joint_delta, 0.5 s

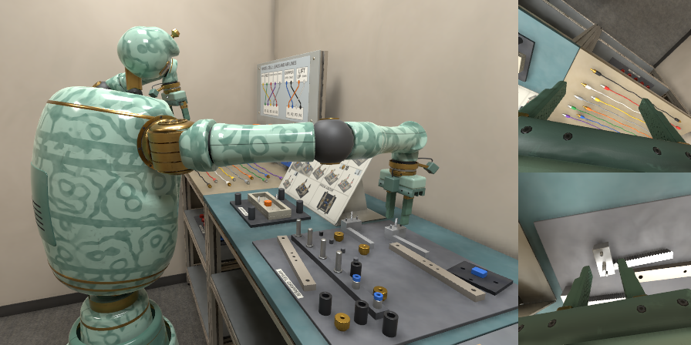R joints 108 51 -103 54 -114 103 -14, 598 -483 68, -1 1 -100, -28 -96 -1, 39. L joints 156 69 -107 127 158 -123 101, 379 298 273, 21 0 -98, -1 100 0, 110. Torso joints 251. Base. Camera -214 -864 388, 63 74 -24, 76 -65 0

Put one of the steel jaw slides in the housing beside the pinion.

R488500504503501485510500 B500500500
